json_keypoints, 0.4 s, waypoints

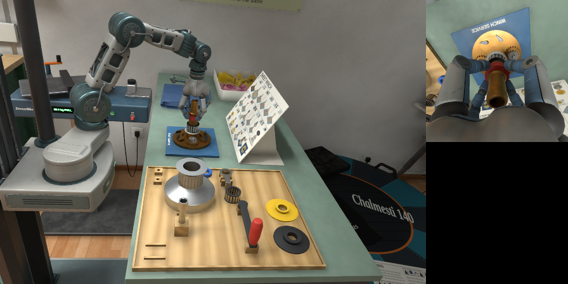R 457 354 979, 0 1 -100, 87 50 0, 46, tips 0 -32 157, 32 0 157, 0 32 157, -32 0 157. Base. Camera 374 -851 1550, 13 86 -50, 99 -9 10
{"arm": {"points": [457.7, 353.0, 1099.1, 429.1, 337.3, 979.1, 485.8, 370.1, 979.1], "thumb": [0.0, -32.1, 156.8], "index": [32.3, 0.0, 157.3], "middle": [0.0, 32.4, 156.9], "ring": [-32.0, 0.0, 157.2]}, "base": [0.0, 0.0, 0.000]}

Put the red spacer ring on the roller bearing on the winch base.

{"arm": {"points": [456.6, 353.6, 1076.7, 434.5, 340.4, 956.8, 478.3, 366.5, 956.7], "thumb": [0.0, -21.0, 152.8], "index": [13.4, 1.0, 149.4], "middle": [1.0, 14.7, 149.9], "ring": [-14.0, 1.0, 149.4]}, "base": [0.2, 0.0, 0.000]}
